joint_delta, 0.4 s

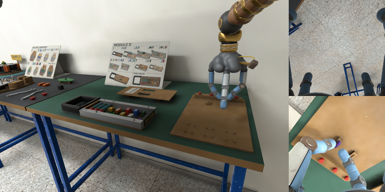R joints 62 74 -107 81 74 -72 -64, 687 -489 46, 0 -3 -100, 3 100 -3, 14, tips 0 -17 179, 146 0 158, 0 17 179, -146 0 157. L joints 31 76 89 92 -76 -91 -33, 249 868 217, 0 0 -100, 0 -100 0, 195, tips 0 110 179, 110 0 179, 0 -110 179, -110 0 179. Torso joints 458. Base. Camera -25 -467 306, 84 41 -35, 42 -91 -6

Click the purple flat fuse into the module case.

R495490497487494506501493t500504500i500500500m500496500r500500500
